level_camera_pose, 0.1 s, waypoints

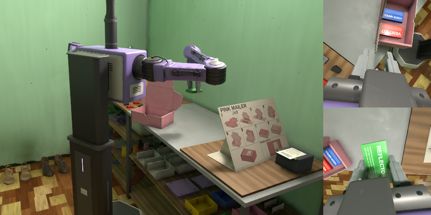R 200 362 1547, 14 98 12, 67 -1 -75, 49. L -156 423 1918, 48 82 -31, -54 0 -84, 36. Base. Camera 649, 1 30 95, 100 -4 0
R550591637514598512567499425049 L461606730548582469446500416036 B500500500

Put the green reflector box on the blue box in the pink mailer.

R531602652513598514571500429047 L461606730548582469447500415036
